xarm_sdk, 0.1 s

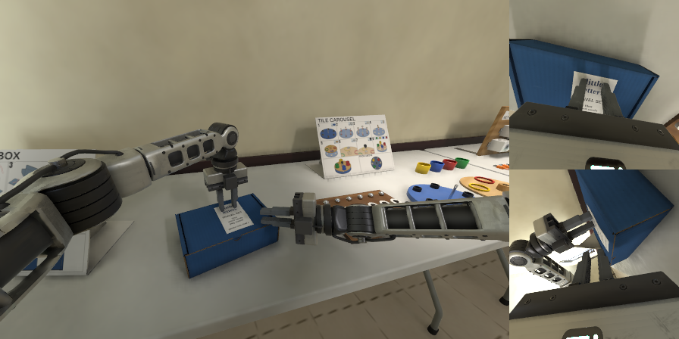R 502 -31 112, 31 94 -18, -21 -11 -97, 14. L 584 76 87, 1 0 -100, 45 -89 0, 28. Base. Camera 131 -1 411, 91 -1 -42, -1 -100 0
right.set_servo_cartesian([502.5, -31.3, 111.7, -100.2, 9.4, -19.9])
right.set_gripper_position(108)
left.set_servo_cartesian([583.6, 76.0, 87.4, -180.0, -0.4, 26.7])
left.set_gripper_position(216)
base.move(0.0, 0.0, 0.0)

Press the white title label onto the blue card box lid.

right.set_servo_cartesian([494.4, -58.3, 127.8, -100.2, 9.5, -19.7])
left.set_servo_cartesian([580.7, 74.0, 90.4, -179.8, -0.1, 26.7])
